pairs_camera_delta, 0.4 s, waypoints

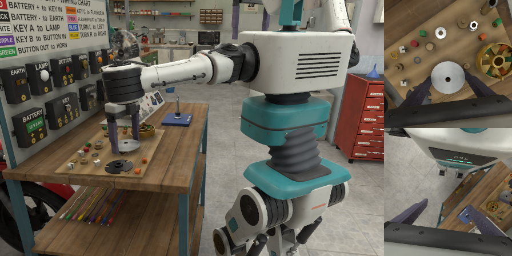R 229 -365 1080, -2 93 36, -91 14 -40, 128. L -240 60 993, -1 93 35, 46 -31 83, 103. Base. Camera 1264, 1 -93 -36

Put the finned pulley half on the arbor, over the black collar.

R: position x=+0 y=+0 z=+0 | L: position x=+16 y=-51 z=+14 rotation rx=+0.1 ry=+0.0 rz=+0.0 grip=-10 | base forward=+0 left=+0 turn_left=+0.0
